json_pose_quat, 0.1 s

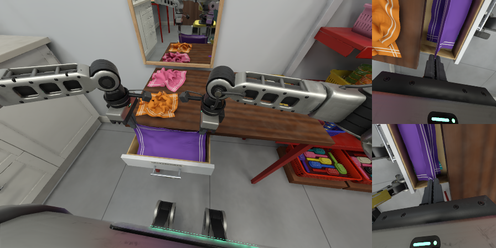R 401 -11 794, 5 11 -99, 100 3 6, 2. L 393 255 794, 6 0 -100, -100 -2 -6, 2. Base. Head 8 50. Camera 116 11 1165, 64 9 -77, 14 -99 0
{"right": {"position": [0.401, -0.011, 0.794], "rotation": [0.019, -0.695, -0.717, -0.058], "gripper": 0.002}, "left": {"position": [0.393, 0.255, 0.794], "rotation": [0.023, -0.715, 0.698, -0.020], "gripper": 0.002}, "base": [0.000, 0.000, 0.000], "head": [0.140, 0.874]}

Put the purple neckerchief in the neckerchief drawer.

{"right": {"position": [0.414, -0.010, 0.783], "rotation": [0.007, -0.694, -0.717, -0.066], "gripper": 0.000}, "left": {"position": [0.407, 0.256, 0.783], "rotation": [0.030, -0.715, 0.698, -0.031], "gripper": 0.000}, "head": [0.139, 0.873]}
